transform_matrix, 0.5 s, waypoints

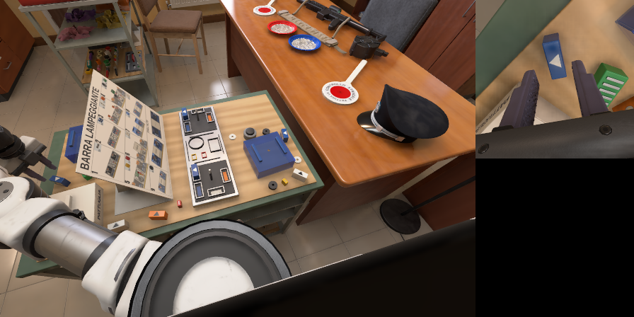R 733 508 87, 0 0 -100, 87 -49 0, 36. Base. Camera 239 -18 669, 54 -15 -83, -26 -97 0
matrix: 0.486 0.874 -0.005 0.733 0.874 -0.486 -0.004 0.508 -0.005 -0.002 -1.000 0.087; gripper: 0.036
base: 0.000 0.000 0.000

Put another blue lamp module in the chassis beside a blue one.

matrix: 0.488 0.873 -0.003 0.732 0.873 -0.488 0.000 0.506 -0.002 -0.003 -1.000 0.042
